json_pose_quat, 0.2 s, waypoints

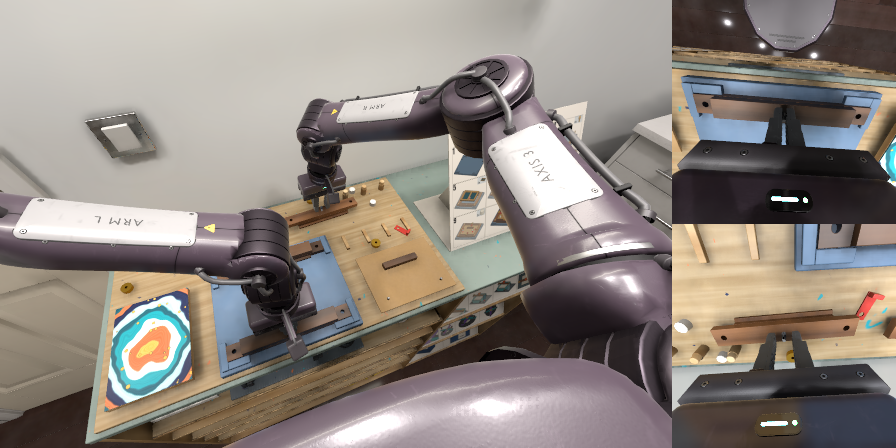R 632 -172 59, 14 1 -99, -4 100 0, 22. L 337 -6 66, 0 0 -100, -1 100 0, 5. Base. Camera 130 -27 632, 58 -22 -78, -35 -94 0
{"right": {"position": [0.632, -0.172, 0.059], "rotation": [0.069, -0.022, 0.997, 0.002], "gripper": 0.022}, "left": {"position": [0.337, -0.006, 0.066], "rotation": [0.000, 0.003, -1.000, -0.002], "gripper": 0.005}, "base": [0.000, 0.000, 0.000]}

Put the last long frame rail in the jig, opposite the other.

{"right": {"position": [0.631, -0.172, 0.053], "rotation": [0.070, -0.022, 0.997, 0.002]}, "left": {"position": [0.336, -0.006, 0.066], "rotation": [0.002, 0.003, -1.000, -0.002], "gripper": 0.000}}
